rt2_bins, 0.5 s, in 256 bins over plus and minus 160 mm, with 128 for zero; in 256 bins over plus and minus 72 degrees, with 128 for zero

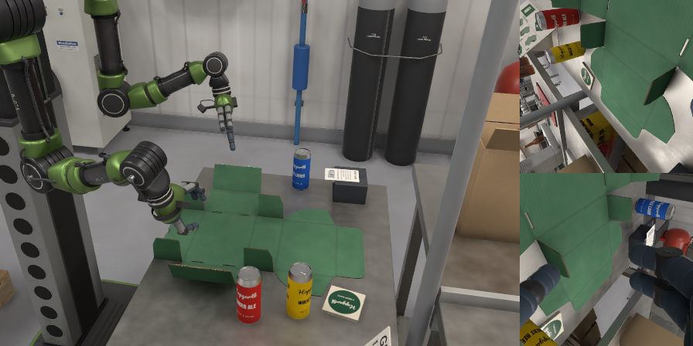R 467 -213 248, 27 76 -59, -2 61 79, 52, tips 0 -45 146, 12 25 147, -12 25 147. L 453 175 247, 33 -74 -59, -3 61 -79, 126, tips 0 75 145, 12 -74 147, -12 -74 147. Base. Camera 797 -1140 943, -16 84 -52, 98 19 1

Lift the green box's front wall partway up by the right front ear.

0 128 128 128 128 128 128 199 128 141 126 128 121 126 128 121 126 128 128 128 128 128 128 0 128 128 128 128 128 128 128 128 128 128 128 128
